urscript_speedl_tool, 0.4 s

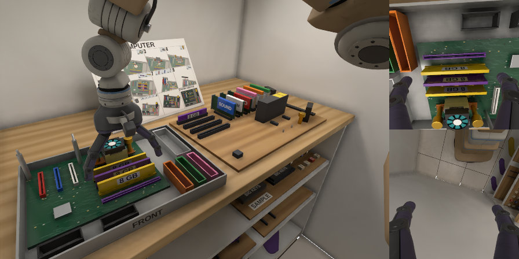R 885 -1 276, 0 100 0, -79 0 61, 126, tips 0 -74 146, 0 74 147. L -147 307 390, 0 100 0, -83 0 -56, 126, tips 0 80 143, 0 -79 143. Base. Camera 378, 1 49 87, 100 -2 0

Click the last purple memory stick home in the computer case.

speedl(in_tool([0.000, -0.001, 0.000, 0.00, 0.00, 0.00]), a=5) # right
rq_move(0) # right
set_thumb([0.000, 0.000, 0.000]) # right
set_index([0.000, 0.000, 0.000]) # right
speedl(in_tool([-0.091, -0.142, -0.038, -0.01, 0.00, -0.04]), a=5) # left
rq_move(0) # left
set_thumb([0.000, 0.000, 0.000]) # left
set_index([0.000, 0.000, 0.000]) # left
set_base([0.000, 0.000, 0.000])
